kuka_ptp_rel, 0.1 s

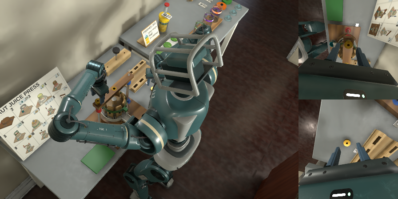R joints 76 69 -107 132 -115 72 -62, 300 -259 83, 1 -1 -100, 77 64 0, 50. L joints 126 44 -110 121 -65 82 153, 361 153 326, 1 0 -100, 99 -14 1, 50. Torso joints 455. Base. Camera -175 659 1395, 26 -50 -82, -80 -59 11

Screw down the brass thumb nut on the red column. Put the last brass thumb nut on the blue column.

R: PTP_REL {A1 -1.72, A2 -0.21, A3 0.03, A4 -1.14, A5 -1.15, A6 -1.07, A7 -0.62}
L: PTP_REL {A1 -0.05, A2 -0.06, A3 -0.02, A4 0.05, A5 -0.06, A6 -0.08, A7 0.09}
